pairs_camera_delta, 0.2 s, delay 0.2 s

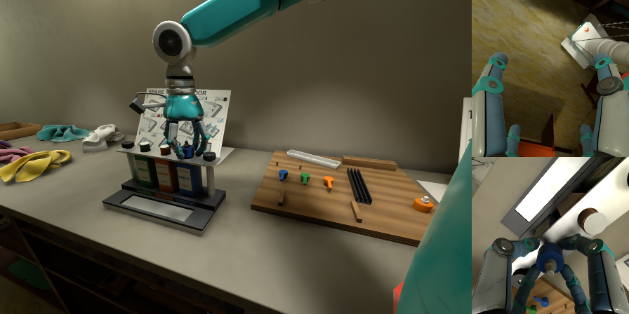R -114 -17 440, 0 92 40, 33 -37 87, 42, tips 0 -27 123, 28 0 123, 0 28 123, -28 0 123. L -403 -54 -152, 0 92 39, 70 -28 66, 126, tips 0 73 123, 73 0 123, 0 -73 123, -73 0 123. Base. Head -46 23. Camera 1111, 0 -92 -39

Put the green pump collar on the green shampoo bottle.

R: position x=+0 y=-17 z=-8 grip=+1 thumb thumb_x=+0 thumb_y=-1 thumb_z=+0 index index_x=-1 index_y=+0 index_z=+0 middle middle_x=+0 middle_y=+0 middle_z=+0 ring ring_x=+0 ring_y=+0 ring_z=+0 | L: position x=+0 y=+0 z=+0 | head pan=+0.2 tilt=+0.0
